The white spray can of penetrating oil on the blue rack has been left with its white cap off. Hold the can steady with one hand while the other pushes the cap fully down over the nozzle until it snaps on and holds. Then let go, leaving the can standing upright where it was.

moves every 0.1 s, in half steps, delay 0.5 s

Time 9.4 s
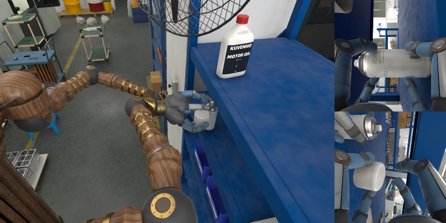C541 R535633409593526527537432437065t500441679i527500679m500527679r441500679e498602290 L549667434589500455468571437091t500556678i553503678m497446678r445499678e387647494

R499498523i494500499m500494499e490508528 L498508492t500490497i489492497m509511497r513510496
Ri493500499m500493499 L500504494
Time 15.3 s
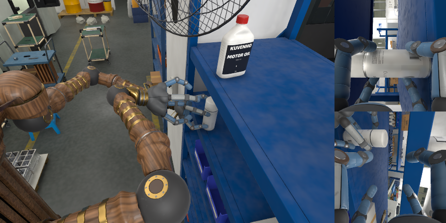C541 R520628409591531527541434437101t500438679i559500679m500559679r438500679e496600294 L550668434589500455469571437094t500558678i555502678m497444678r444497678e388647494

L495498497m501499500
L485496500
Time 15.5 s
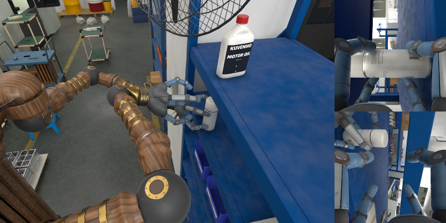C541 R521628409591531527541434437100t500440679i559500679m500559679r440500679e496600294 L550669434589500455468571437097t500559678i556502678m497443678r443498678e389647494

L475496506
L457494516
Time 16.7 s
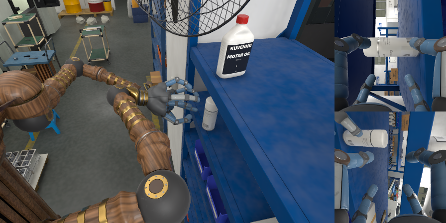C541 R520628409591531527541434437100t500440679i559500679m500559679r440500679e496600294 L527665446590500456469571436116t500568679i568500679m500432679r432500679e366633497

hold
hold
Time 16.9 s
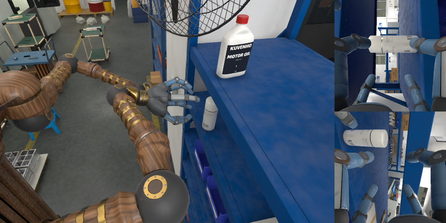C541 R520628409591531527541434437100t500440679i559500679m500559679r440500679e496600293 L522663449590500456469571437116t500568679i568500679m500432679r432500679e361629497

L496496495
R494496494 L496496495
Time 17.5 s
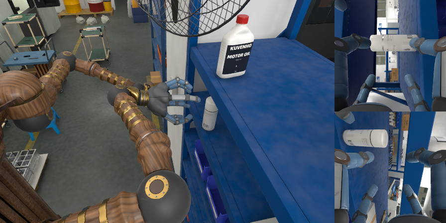C541 R521628409591531527541434437100t500440679i559500679m500559679r440500679e496600294 L520663450589500455468571437116t500568679i568500679m500432679r432500679e360626497

hold
hold
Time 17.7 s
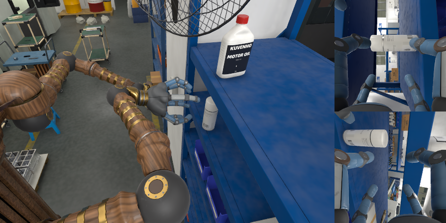C541 R520628409591531527541434437100t500440679i559500679m500559679r440500679e496600294 L520662450589500455468571437116t500568679i568500679m500432679r432500679e360626497

hold
hold
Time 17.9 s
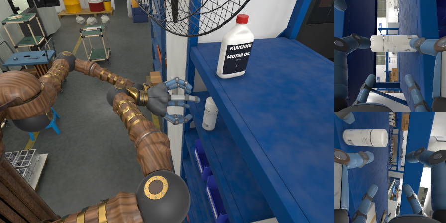C541 R520628409591531527541434437100t500440679i559500679m500559679r440500679e496600293 L520662449589500455468571437116t500568679i568500679m500432679r432500679e359626497

hold
hold
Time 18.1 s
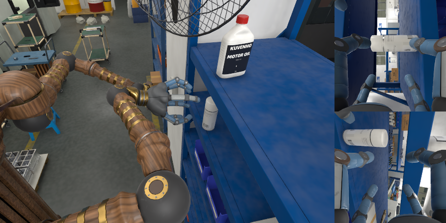C541 R520628409591531527541434437100t500440679i559500679m500559679r440500679e496600294 L520662449589500455468571437116t500568679i568500679m500432679r432500679e359626497

hold
hold
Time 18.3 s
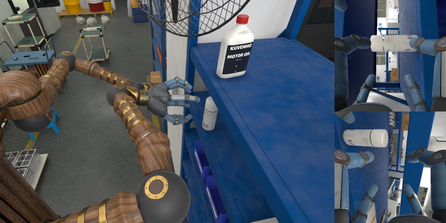C541 R520628409591531527541434437100t500440679i559500679m500559679r440500679e496600294 L520662449589500455468571437116t500568679i568500679m500432679r432500679e359626497

hold
hold
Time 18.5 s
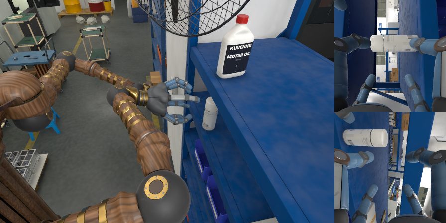C541 R520628409591531527541434437100t500440679i559500679m500559679r440500679e496600294 L520662449589500455468571437116t500568679i568500679m500432679r432500679e359626497

done
